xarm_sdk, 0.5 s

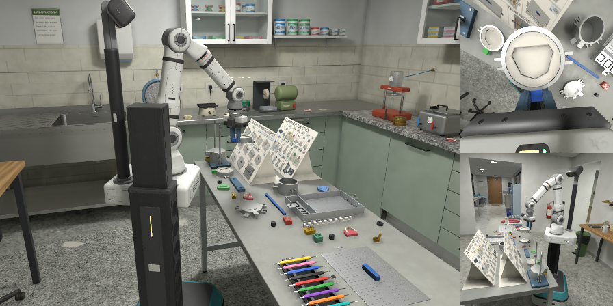R 268 -278 260, -2 -1 -100, -50 -86 2, 22. Base. Camera -1371 -449 713, 95 11 -30, 12 -99 0
arm.set_servo_cartesian([267.7, -278.2, 259.8, 179.0, 0.5, -30.3])
arm.set_gripper_position(168)
base.move(0.0, 0.0, 0.0)

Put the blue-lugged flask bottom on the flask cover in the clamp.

arm.set_servo_cartesian([291.4, -267.0, 267.0, 179.7, -0.4, -32.3])
arm.set_gripper_position(0)
base.move(0.1, 0.0, 0.0)
